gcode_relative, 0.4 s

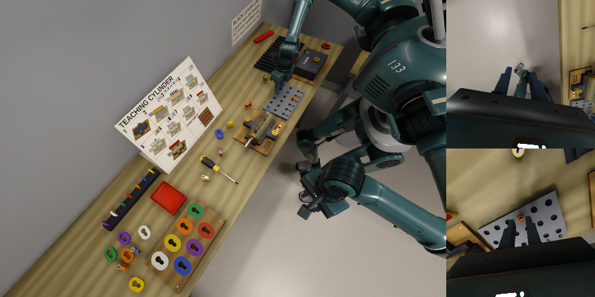R 382 -180 56, 0 0 -100, -71 -70 0, 21. L 351 421 216, 0 0 -100, 50 -86 0, 36. Base. Camera 556 572 823, 9 -46 -88, -100 -7 -7

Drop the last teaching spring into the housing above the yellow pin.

T1 G91 G1 X-0.5 Y0.1 Z-15.6
